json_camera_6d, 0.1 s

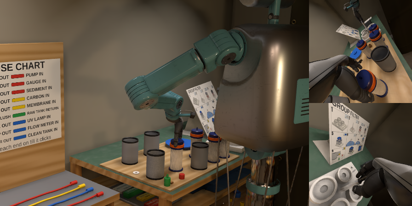R 412 62 2120, -3 98 20, 25 -19 95, 22, tips 15 28 124, 23 66 125, 7 65 125. L 97 164 1734, -3 98 20, -17 19 -97, 77, tips 15 -1 124, 24 -92 125, 6 -93 125. Base. Camera 658, 3 -98 -21
{"right": {"position": [0.412, 0.062, 2.120], "rotation": [-0.967, -0.082, 0.241, 0.252, -0.190, 0.949], "gripper": 0.022, "thumb": [0.015, 0.028, 0.124], "index": [0.023, 0.066, 0.125], "middle": [0.007, 0.065, 0.125]}, "left": {"position": [0.097, 0.164, 1.734], "rotation": [0.985, 0.066, -0.159, -0.169, 0.194, -0.966], "gripper": 0.077, "thumb": [0.015, -0.001, 0.124], "index": [0.024, -0.092, 0.125], "middle": [0.006, -0.093, 0.125]}, "base": [0.000, 0.000, 0.000]}

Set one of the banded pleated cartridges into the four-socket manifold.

{"right": {"position": [0.412, 0.062, 2.120], "rotation": [-0.967, -0.082, 0.241, 0.252, -0.190, 0.949], "gripper": 0.022, "thumb": [0.015, 0.028, 0.124], "index": [0.023, 0.066, 0.125], "middle": [0.007, 0.065, 0.125]}, "left": {"position": [0.097, 0.195, 1.740], "rotation": [0.985, 0.067, -0.158, -0.169, 0.196, -0.966], "gripper": 0.077, "thumb": [0.015, -0.001, 0.124], "index": [0.024, -0.093, 0.125], "middle": [0.006, -0.093, 0.125]}, "base": [0.000, 0.000, 0.000]}
